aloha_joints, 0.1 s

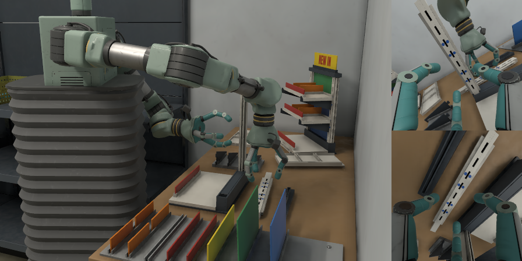R joints 85 30 -106 72 -113 83 34, 588 -225 834, 0 0 -100, -96 28 0, 76, tips 0 -46 146, 40 23 147, -40 23 147. L joints 33 16 -82 111 109 71 -29, 487 -94 923, 90 -45 2, -45 -90 -1, 72, tips 0 44 146, 38 -22 146, -39 -22 146. Torso joints 379. Base. Camera 394 -1348 1260, 0 97 -25, 100 0 0
[0.577, 0.281, -1.435, 1.945, 1.905, 1.245, -0.514, 0.51, 0.000, 0.044, 0.146, 0.038, -0.022, 0.146, -0.039, -0.022, 0.146, 1.479, 0.532, -1.854, 1.257, -1.971, 1.455, 0.598, 0.53, 0.000, -0.046, 0.146, 0.040, 0.023, 0.147, -0.040, 0.023, 0.147, 0.379, 0.000, 0.000, 0.000]

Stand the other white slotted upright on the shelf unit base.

[0.576, 0.281, -1.435, 1.944, 1.904, 1.244, -0.513, 0.51, 0.000, 0.044, 0.146, 0.038, -0.022, 0.146, -0.038, -0.022, 0.146, 1.474, 0.532, -1.854, 1.256, -1.972, 1.451, 0.599, 0.54, 0.000, -0.046, 0.147, 0.040, 0.023, 0.147, -0.040, 0.023, 0.147, 0.379, 0.000, 0.000, 0.000]
